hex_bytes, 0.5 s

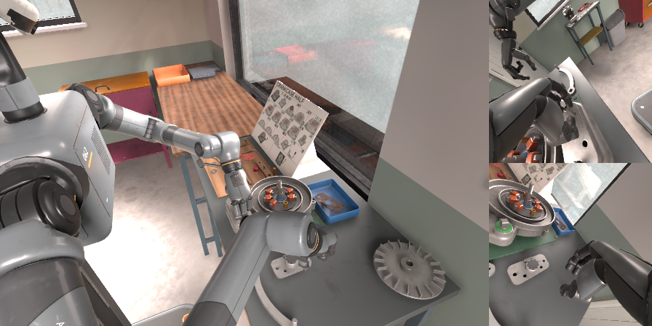R 117 569 389, 0 100 -3, 70 2 71, 30, tips 17 24 123, 26 70 125, 6 70 124, -13 41 66. L -68 610 592, 0 100 0, -36 0 93, 7, tips 17 -29 108, 25 -63 108, 6 -44 75, -13 -40 66. Base. Camera 702, -5 58 82, 100 8 0

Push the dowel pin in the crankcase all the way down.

800800800800800800AEF800800800800800800800800800800800800800800800800800800FF17FF7B180280382180C800800800800800800800800800
